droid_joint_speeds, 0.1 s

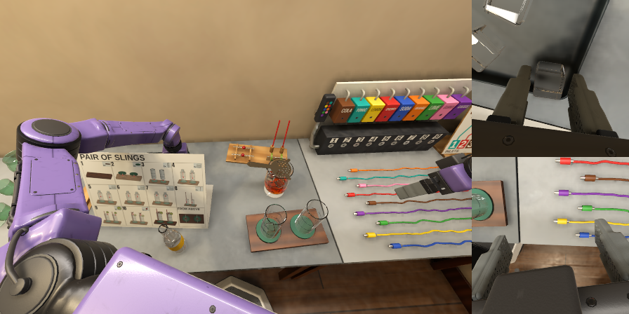R joints 141 72 45 108 -48 -89 22, 504 -337 1118, 21 15 -97, 57 -82 0, 94. L joints 101 59 43 82 86 64 27, 511 436 855, 0 0 -100, 47 -88 0, 42. Torso joints 826. Base. Head 20 51. Camera 122 26 1536, 59 21 -78, 34 -94 0

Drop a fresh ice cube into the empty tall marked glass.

[0.00, 0.00, 0.00, 0.00, 0.00, 0.00, 0.00, 0.00, 0.00, 0.00, 0.00, 0.00, 0.00, 0.00, 0.00, 0.55, 0.000, 0.000, 0.000, 0.00, 0.00, 0.00]
